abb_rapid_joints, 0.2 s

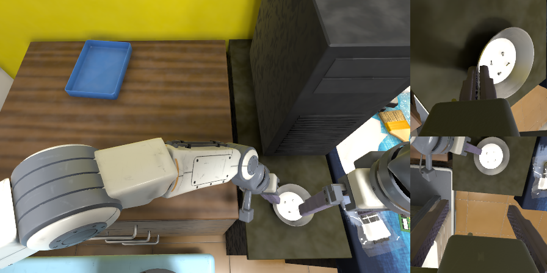R joints 62 4 125 0 50 -62, 423 -457 294, 0 0 -100, 0 -100 0, 80. L joints -64 77 57 45 29 15, 493 -443 29, -13 -50 -85, -19 -83 52, 3. Torso joints 691. Camera 363 -254 671, 45 -1 -89, -2 -100 0
T_ROB_R: MoveAbsJ [62.2,4.3,125.4,0.0,50.3,-62.2], vmax, fine, tool0;
T_ROB_R: g_MoveTo 80.0;
T_ROB_L: MoveAbsJ [-64.2,76.6,57.3,44.7,28.7,14.6], vmax, fine, tool0;
T_ROB_L: g_MoveTo 2.8;
Set_torso [691.3];

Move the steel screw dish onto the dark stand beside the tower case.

T_ROB_L: MoveAbsJ [-64.6,78.2,54.8,43.1,28.7,16.8], vmax, fine, tool0;
T_ROB_L: g_MoveTo 0.0;
